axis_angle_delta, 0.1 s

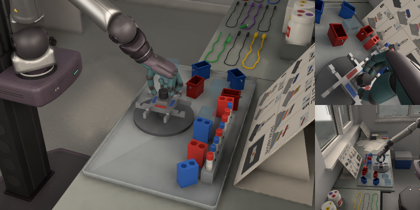R 523 -10 103, -1 -1 -100, 92 39 -2, 36, tips 15 21 124, 24 72 125, 6 72 125, -10 40 66, -22 39 60. Base. Camera 882 -968 778, -30 76 -58, 93 36 -1

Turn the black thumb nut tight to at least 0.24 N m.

position: 0.1 0.0 0.1; rotation: 0.02 -0.01 1.00 28.6; gripper: 3.6; thumb: 0.0 0.0 0.0; index: 0.0 0.0 0.0; middle: 0.0 0.0 0.0; ring: 0.0 0.0 0.0; little: 0.0 0.0 0.0
base: 0.0 0.0 0.0
